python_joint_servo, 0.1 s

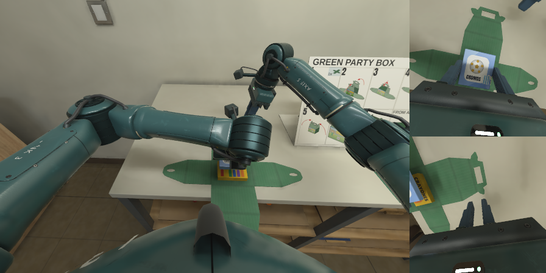R joints 72 23 -55 70 -107 102 -50, 571 -141 949, -1 19 -98, 100 -2 -1, 18. L joints 80 3 -87 110 -129 103 101, 398 -66 939, 51 0 -86, -1 -100 0, 69. Torso joints 370. Base. Head 2 45. Camera 111 2 1301, 71 2 -71, 3 -100 0
right.servo_j([1.256, 0.408, -0.958, 1.213, -1.873, 1.783, -0.870])
right.gripper.move(0.018)
left.servo_j([1.400, 0.061, -1.525, 1.927, -2.248, 1.790, 1.758])
left.gripper.move(0.069)
torso.move(0.370)
base.move(0.000, 0.000, 0.000)
head.move(0.032, 0.785)

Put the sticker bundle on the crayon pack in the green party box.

right.servo_j([1.276, 0.386, -0.971, 1.153, -1.887, 1.776, -0.916])
left.servo_j([1.430, 0.027, -1.554, 1.911, -2.221, 1.776, 1.805])
left.gripper.move(0.059)
